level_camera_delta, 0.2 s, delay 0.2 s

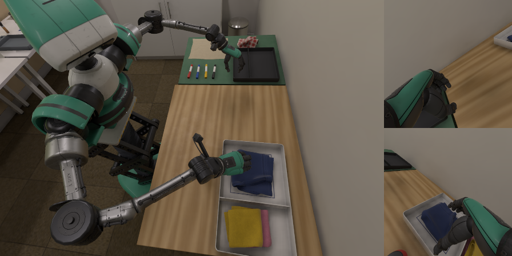R 80 694 313, 6 95 31, 96 -14 23, 96, tips 15 -10 123, 21 104 125, 4 104 125, -13 105 122, -28 102 104. L 156 699 851, 5 99 -15, -98 7 19, 39, tips 15 -20 124, 21 -74 125, 4 -74 126, -13 -75 122, -27 -76 110. Base. Camera 876, -8 82 57, 99 10 0

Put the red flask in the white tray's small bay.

R470498500517526502500t500500500i500500500m500500499r500499500l500502499 L500500500t500501500i500501500m500501500r500500500l500500500 B500500500
